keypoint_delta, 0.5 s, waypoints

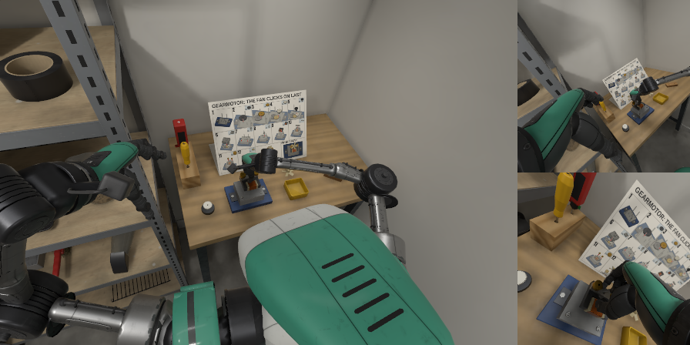R 37 735 573, 0 100 -1, -32 0 95, 12, tips 12 28 124, 15 68 126, 6 44 74, -10 40 66, -21 40 59. L -153 392 276, 33 92 22, 4 22 -98, 96, tips 15 12 123, 21 -106 124, 4 -106 125, -12 -107 122, -28 -104 102. Base. Camera 850, 8 77 63, 99 -11 0

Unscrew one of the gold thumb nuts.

R494500500502501495500501503t503497500i501499499m500500500r500500501l500500501 L497501500500500500500499500 B500501501
